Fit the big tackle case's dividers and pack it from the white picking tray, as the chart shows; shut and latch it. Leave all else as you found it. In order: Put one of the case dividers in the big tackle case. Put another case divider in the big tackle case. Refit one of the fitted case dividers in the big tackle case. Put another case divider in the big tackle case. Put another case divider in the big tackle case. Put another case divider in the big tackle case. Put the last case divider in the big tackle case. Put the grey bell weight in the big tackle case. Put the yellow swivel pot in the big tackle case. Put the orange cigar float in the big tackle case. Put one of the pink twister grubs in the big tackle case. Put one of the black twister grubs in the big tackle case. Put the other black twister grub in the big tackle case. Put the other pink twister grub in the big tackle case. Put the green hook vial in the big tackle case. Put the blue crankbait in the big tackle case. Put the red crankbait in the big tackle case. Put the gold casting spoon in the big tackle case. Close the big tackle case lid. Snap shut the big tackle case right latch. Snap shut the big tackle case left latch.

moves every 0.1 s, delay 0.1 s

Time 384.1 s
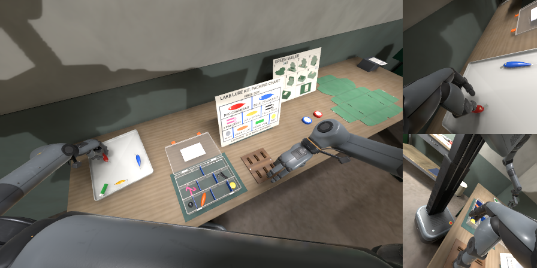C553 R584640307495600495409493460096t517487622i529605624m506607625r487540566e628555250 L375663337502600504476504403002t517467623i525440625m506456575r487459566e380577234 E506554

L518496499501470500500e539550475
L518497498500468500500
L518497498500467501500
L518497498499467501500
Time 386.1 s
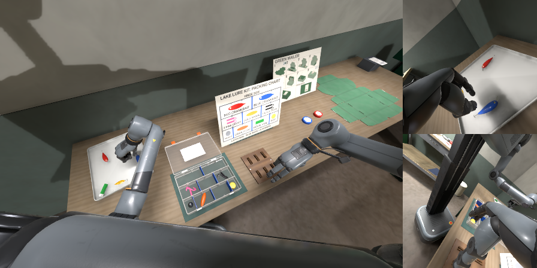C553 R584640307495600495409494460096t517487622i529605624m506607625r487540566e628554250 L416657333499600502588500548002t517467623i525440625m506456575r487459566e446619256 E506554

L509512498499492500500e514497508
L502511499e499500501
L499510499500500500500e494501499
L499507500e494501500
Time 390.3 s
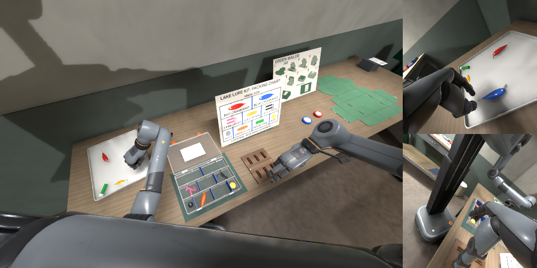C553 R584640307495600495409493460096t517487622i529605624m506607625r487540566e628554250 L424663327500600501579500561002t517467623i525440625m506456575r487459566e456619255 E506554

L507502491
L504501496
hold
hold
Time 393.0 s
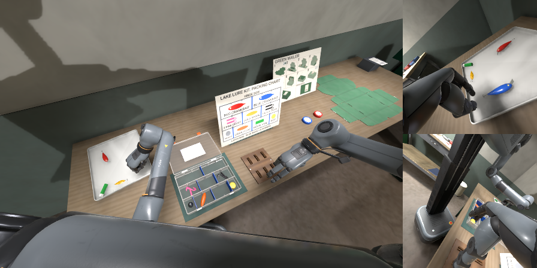C553 R584640307495600495409493459096t517487622i529605624m506607625r487540566e628554250 L426664325499600500578501563003t516467623i525440625m506456575r487459566e457619253 E506554

L479510527498494503500m500500501e482495534
L483513523499496502500m500500501e478495526
L488515515e481497516
L493514508e489498508
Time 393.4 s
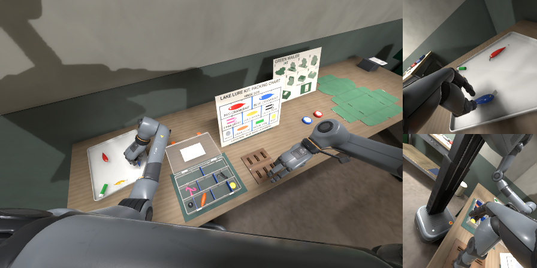C553 R584640307495600495409493460096t517487622i529605624m506607625r487540566e628554249 L418669335495600497573506568001t517466623i525441625m506456575r487459567e451617265 E506554

L497511503501500500500
L500507501
L500503500
hold
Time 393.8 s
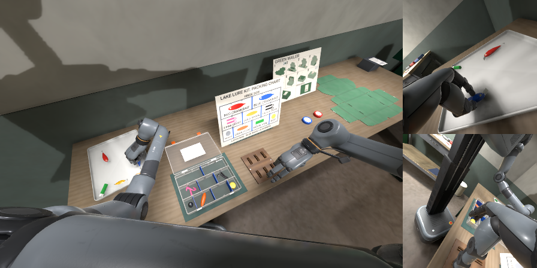C553 R584640307495600495409493460096t517487622i529605624m506607625r487540566e628554250 L416673337494600497572506569002t516466623i525440625m506456575r487459567e448616269 E506554

hold
hold
Lt501500501i500502500
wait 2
Lt501500500i500502499
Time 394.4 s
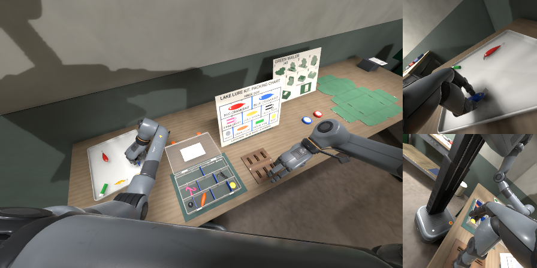C553 R584640307495600495409493460096t517487622i529605624m506607625r487540566e628554250 L416673337494600497572506569002t517467624i525440625m506456575r487459567e448616269 E506554

hold
Li500502499
L500501499
L498501499t501499499
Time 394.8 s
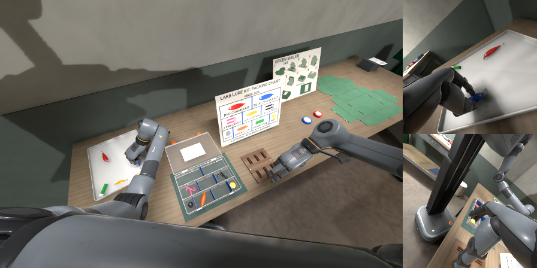C553 R584640307495600495409493459096t517487622i529605624m506607625r487540566e628555250 L416673337494600497572506569003t517467624i525440625m506456575r487459567e448616268 E506554

L495501497t500498499i500502499
L491501495
L488501493
L487500492i500501500
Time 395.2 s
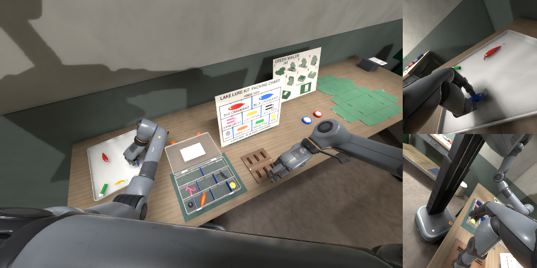C553 R584640307495600495409493460096t517487622i529605624m506607625r487540566e627554250 L414674336495600497572506569003t517468624i525441624m506456575r487459567e447617267 E506554

L489498493t501496499i500502500m500500498r500500498
L493493496m500500497r500500497
L498490500
Lt500501500i500499500m500500501r500500501
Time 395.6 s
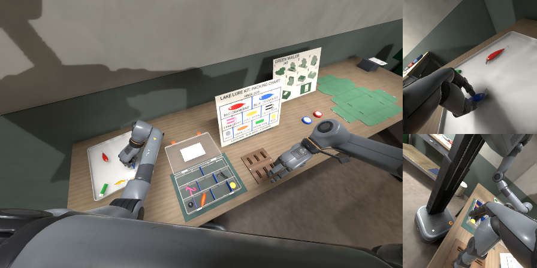C553 R584640307495600495409493460096t517487622i529605624m506607625r487540566e628554250 L410672333495600497573506569000t517466623i524442624m506456574r487459565e445617265 E506554

L501498500
hold
hold
hold
hold
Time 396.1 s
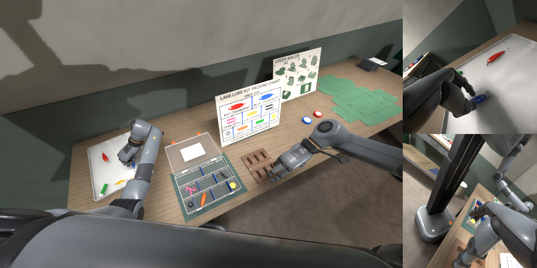C553 R584640307495600495409493460096t517487622i529605624m506607625r487540566e628554250 L410671333495600497572506569001t517466623i525441624m506456575r487459566e445617265 E506554

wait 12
L497489496502505498500t500501500i500499500
L495480491503511496500
L492480485505519493500
L490485483505526491500
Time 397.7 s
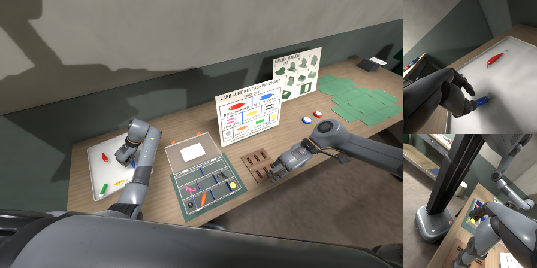C553 R584640307495600495409493460096t517487622i529605624m506607625r487540566e628554250 L409667332497600500578502563002t517467623i525441624m506456575r487459566e444619259 E506554

L489489481505530491500e477502452
L488492481504530491500e465496452
L488494481502531492500e464491454
L489495481500531494500e474489458
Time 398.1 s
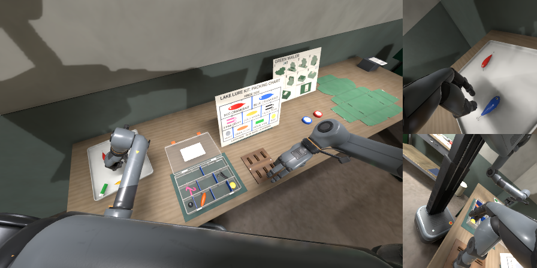C553 R584640307495600495409493460096t517487622i529605624m506607625r487540566e628554250 L405661325512599505596487526003t517467623i525440624m506456575r487459566e434619240 E506554

L490495480499531497500e483488461
L489495480500532500500
L489495480501532503500
L490496480502531506500
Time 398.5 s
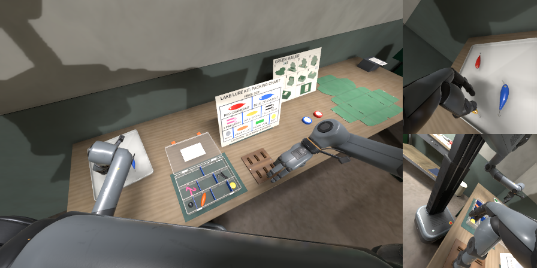C553 R584640307495600495409493460096t517487622i529605624m506607625r487540566e628555250 L401659316518598497596482480003t517467623i525440624m506456575r487459566e424614222 E506554

L491497479503531507500
L491498479505530508500
L492501481506526507500e486465461
L493506483506522506500e490469468
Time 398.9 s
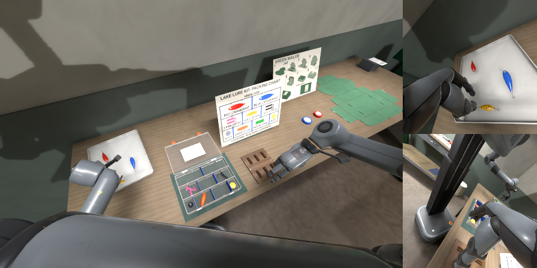C553 R585640307495600495409493460096t517487622i529605624m506607625r487540566e628555250 L396658307506600495578492438003t517467623i525440624m506456575r487459566e417602204 E506554

L495510490504513504500e496483483
L497512496
L499511500
L500508501
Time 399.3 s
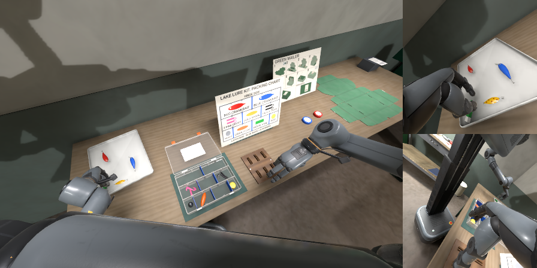C553 R584640307495600495409493460096t517487622i529605624m506607625r487540566e628555250 L394661302499600500564500423003t517467623i525440624m506456575r487459566e414594196 E506554

L500504501
hold
hold
hold
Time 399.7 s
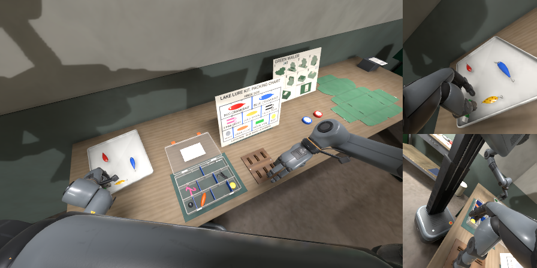C553 R584640307495600495409493460096t517487622i529605624m506607625r487540566e628554250 L394663303499600500564500423003t517467623i525440624m506456575r487459566e415595196 E506554

hold
hold
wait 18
L507508503503495501500t500499500i500501500
L513515507506490502500t500496500i500503500
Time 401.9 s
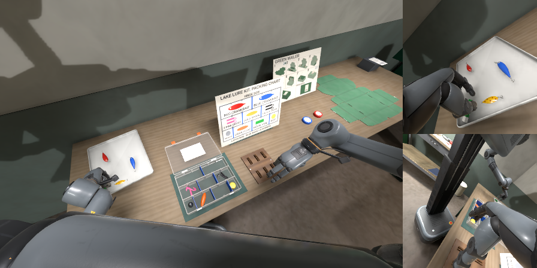C553 R584640307495600495409493460096t517487622i529605624m506607625r487540566e628554250 L394663303499600500564500423003t517467623i525440624m506456575r487459566e415595196 E506554

L515520508505491502500i500504500
L512520507503494501500t500500501i500499500
L507518504502497500500t500498499i500502499m500500499r500500499
L502514502t500499500i500501500m500500501r500501500
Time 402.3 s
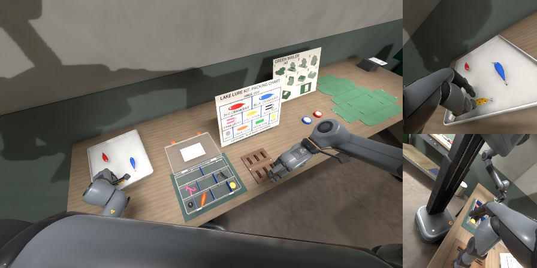C553 R584640307495600495409493459096t517487622i529605624m506607625r487540566e627554250 L399671306497600506573507431000t517464623i524443625m506456575r487459566e426603199 E506554

L500508500t500497499i500502500m500500499
Li500501500m500500498r500500499
Lm500500497r500500498
Li500501500m500500497r500500497
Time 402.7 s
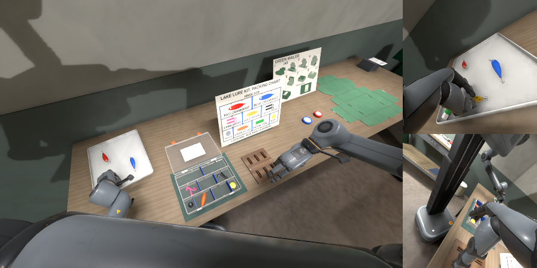C553 R585640307495600495409494460096t517487622i529605624m506607625r487540566e628554250 L400675306497600507573507432000t517463623i524444624m506456574r487460566e428604200 E506554

L500500500r500500498
Lr500499498
Lt500499500m500500499
Lt500501501m500500504r500500503
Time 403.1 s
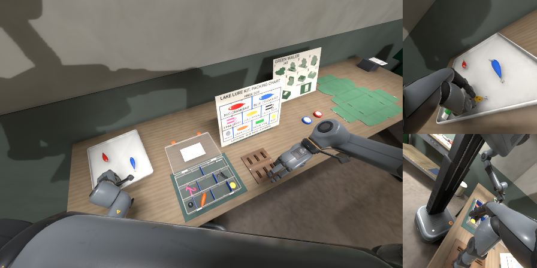C553 R584640307495600495409493460096t517487622i529605624m506607625r487540566e628554250 L400675306497600507573507432000t517462623i524445624m506456571r487459563e428604200 E506554

Lt500500501i500501499m500500502r500500502
Lt500502501i500499501m500500504r500501504
Lt500501500i500499501
hold
L499500502
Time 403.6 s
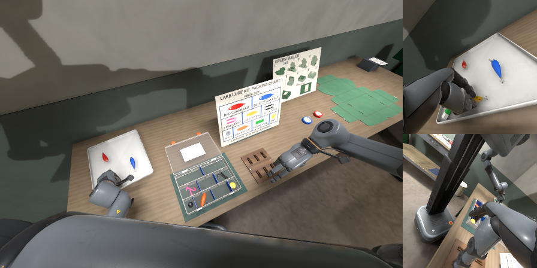C553 R584640307495600495409493460096t517487622i529605624m506607625r487540566e628554250 L400675306497600507573507432000t517463624i524444625m506456575r487460567e428604200 E506554

L498501504
L496501506
L495500508
L494500509t500499500
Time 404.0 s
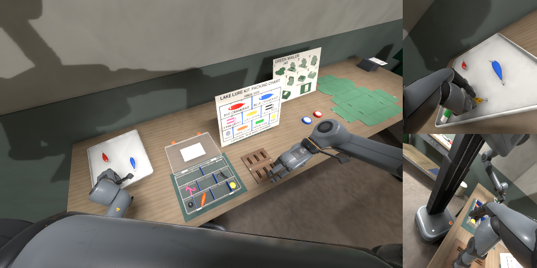C553 R584640307495600495409493459096t517487622i529605624m506607625r487540566e627554250 L399675308497600507573507432000t517464623i524444625m506456575r487460567e427605202 E506554

L494500510
L494500510
L495500510
L496497507
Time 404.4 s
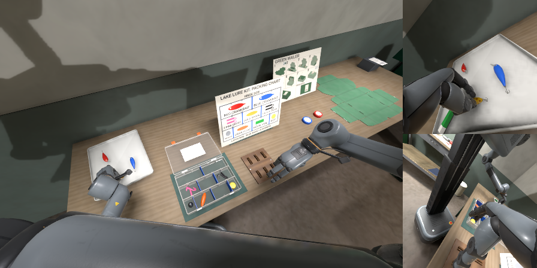C553 R584640307495600495409493460096t517487622i529605624m506607625r487540566e628554250 L396675312497600507573507432000t517463623i524444625m506456575r487460567e426606205 E506554

L498491503e494498501
L500490500e495497498
hold
hold
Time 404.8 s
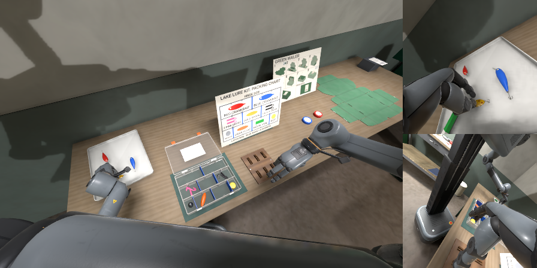C553 R585640307495600495409493460096t517487622i529605624m506607625r487540566e628554250 L396672313497600507573507432000t517463623i524444625m506456575r487460567e424606206 E506554

hold
hold
hold
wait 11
L498488496500495500500t500505500i500495500
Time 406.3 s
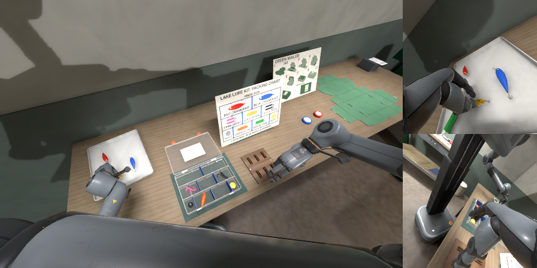C553 R584640307495600495409493460096t517487622i529605624m506607625r487540566e628554250 L396672313497600507573507432000t517463623i524444625m506456575r487460567e423606206 E506554

L495477490499489500500
L492475482498481499500
L490480475498475498500e510500495
L488485471498473498500e504498496
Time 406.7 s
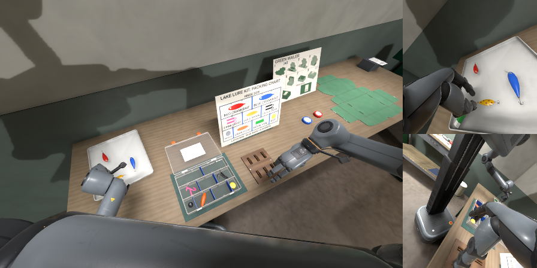C553 R584640307495600495409493460096t517487622i529605624m506607625r487540566e628554250 L394663308497600505585505448003t517467623i525440625m506456575r487460567e427606204 E506554

L485488470497472498500e501498496
L485491469498472498500e501499498
L486494470498473498500e499498498
L489498474498477498500e496497498
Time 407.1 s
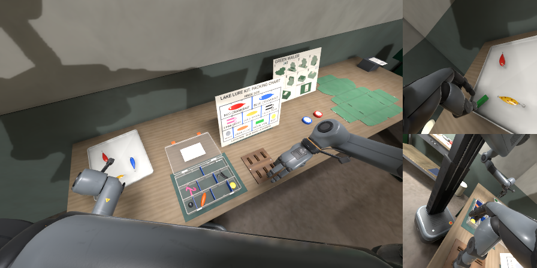C553 R584640307495600495409493459096t517487622i529605624m506607625r487540566e628554250 L388658295498600502599502486003t517467623i525439625m506456575r487460567e429605202 E506554

L491503480498483499500e498499499
L494509489499491500500
L498512497
L500510500
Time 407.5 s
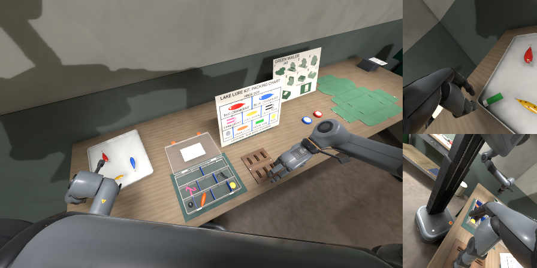C553 R584640307495600495409493460096t517487622i529605624m506607625r487540566e628555250 L384661288500600500600500507003t517467623i525439625m506456575r487460567e428605201 E506554

L500508500
hold
hold
hold
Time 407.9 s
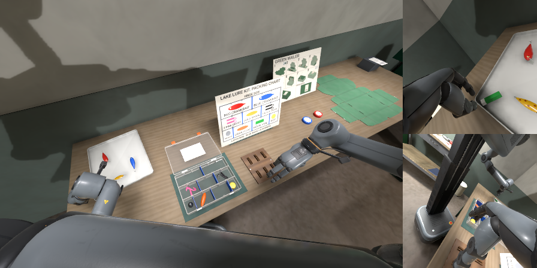C553 R584640307495600495409493460096t517487622i529605624m506607625r487540566e628554250 L385663288499600500600501506003t517467623i525439625m506456575r487460567e429605202 E506554

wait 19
L501506510500494502500t500499500i500502499
L502512520501489504500t501497500i500504499m500500498r500499498e502517528
L502517522501490504500t500499500i500502500m500500499r500500499e496514528
L501519517500494503500t500498500i500502500m500500498r500500498e495509522
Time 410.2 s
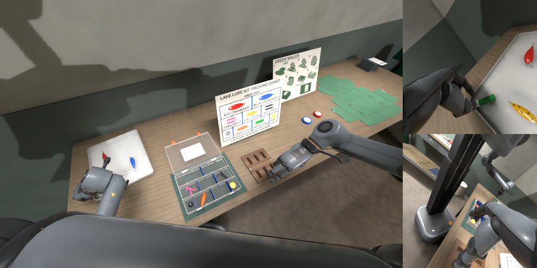C553 R584640307495600495409494460096t517487622i529605624m506607625r487540566e628555250 L385667293496600501599504516000t517466623i524442624m506456574r487460566e429609208 E506554

L500517510500497501500t500501500i500498500m500500501r500500501e498506514
L501513503e500503506
L501508500
hold
